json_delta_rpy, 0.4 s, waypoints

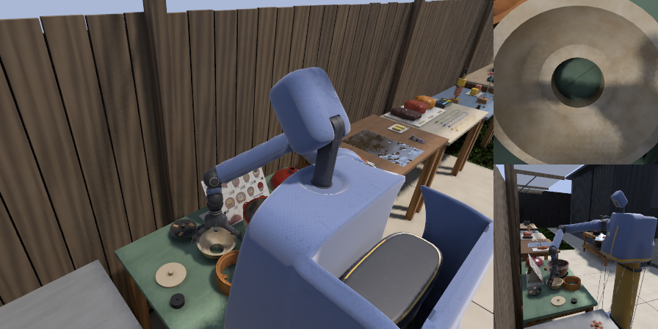R 698 -216 80, -2 -2 -100, 65 76 -2, 152, tips 0 -116 159, 15 117 161, -15 115 162. Base. Camera -228 479 1211, 62 -59 -51, -67 -74 3

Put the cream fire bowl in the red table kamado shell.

{"arm": {"position": {"x": -0.5, "y": 0.9, "z": -6.6}, "rotation": {"roll": 0.1, "pitch": -0.1, "yaw": 0.1}, "thumb": {"thumb_x": 0.0, "thumb_y": 5.8, "thumb_z": 3.9}, "index": {"index_x": 0.0, "index_y": -5.9, "index_z": 3.7}, "middle": {"middle_x": 0.0, "middle_y": -6.0, "middle_z": 3.6}}, "base": {"forward": 0.0, "left": 0.1, "turn_left": 0.0}}
